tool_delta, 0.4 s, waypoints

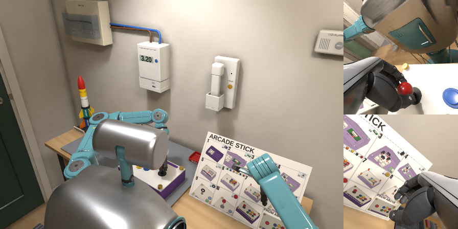R 319 639 604, 0 100 0, 80 0 61, 25, tips 15 27 124, 24 67 126, 6 67 125. L -51 719 880, 1 100 0, -20 0 98, 24, tips 22 -26 124, 24 -67 126, 6 -64 124. Base. Camera 842, 0 46 89, 100 1 0

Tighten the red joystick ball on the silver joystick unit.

R500500500500500500499t500500500i500500500m500500500 L501500500499501510485t492477492i499514496m500506497
